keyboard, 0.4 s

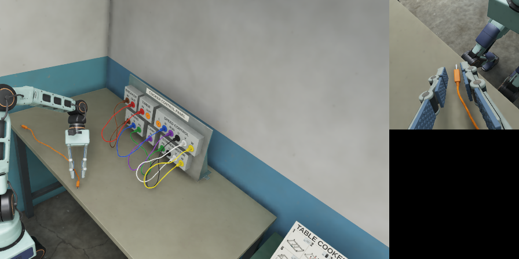R -293 1018 999, 21 70 -68, -96 0 -30, 26. Base. Camera 1072, 12 57 81, 98 -20 0

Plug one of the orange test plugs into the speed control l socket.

> d1 f22 s2 e1
